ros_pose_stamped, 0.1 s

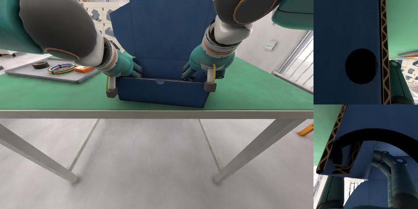R 503 -136 39, 60 -14 -79, 18 98 -5, 17, tips 0 -13 143, 12 23 146, -12 18 145. L 539 93 37, 77 -11 -62, 14 99 0, 5, tips 0 13 145, 12 -9 145, -12 -9 146. Base. Head 0 40. Camera 191 0 195, 77 0 -64, 0 -100 0
right_pose: {position: {x: 0.5034, y: -0.1357, z: 0.0386}, orientation: {x: 0.076, y: 0.942, z: -0.050, w: 0.324}}
right_gripper: {position: 0.0170}
right_thumb: {thumb_x: 0.0000, thumb_y: -0.0134, thumb_z: 0.1427}
right_index: {index_x: 0.0115, index_y: 0.0230, index_z: 0.1462}
right_middle: {middle_x: -0.0115, middle_y: 0.0183, middle_z: 0.1450}
left_pose: {position: {x: 0.5385, y: 0.0926, z: 0.0369}, orientation: {x: 0.065, y: 0.899, z: -0.031, w: 0.432}}
left_gripper: {position: 0.0052}
left_thumb: {thumb_x: 0.0000, thumb_y: 0.0132, thumb_z: 0.1453}
left_index: {index_x: 0.0115, index_y: -0.0092, index_z: 0.1450}
left_middle: {middle_x: -0.0115, middle_y: -0.0090, middle_z: 0.1456}
base: {forward: 0.0000, left: 0.0000, turn_left: 0.000}
head: {pan: 0.002, tilt: 0.697}

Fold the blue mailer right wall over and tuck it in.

right_pose: {position: {x: 0.5033, y: -0.1396, z: 0.0356}, orientation: {x: 0.079, y: 0.942, z: -0.055, w: 0.320}}
right_gripper: {position: 0.0000}
right_thumb: {thumb_x: 0.0000, thumb_y: 0.0073, thumb_z: 0.1314}
right_index: {index_x: 0.0115, index_y: -0.0005, index_z: 0.1375}
right_middle: {middle_x: -0.0115, middle_y: -0.0030, middle_z: 0.1374}
left_pose: {position: {x: 0.5389, y: 0.0946, z: 0.0338}, orientation: {x: 0.064, y: 0.895, z: -0.035, w: 0.440}}
left_gripper: {position: 0.0000}
left_thumb: {thumb_x: 0.0000, thumb_y: 0.0060, thumb_z: 0.1426}
left_index: {index_x: 0.0115, index_y: -0.0051, index_z: 0.1434}
left_middle: {middle_x: -0.0115, middle_y: -0.0026, middle_z: 0.1434}
base: {forward: -0.0001, left: 0.0000, turn_left: 0.000}
head: {pan: 0.004, tilt: 0.697}
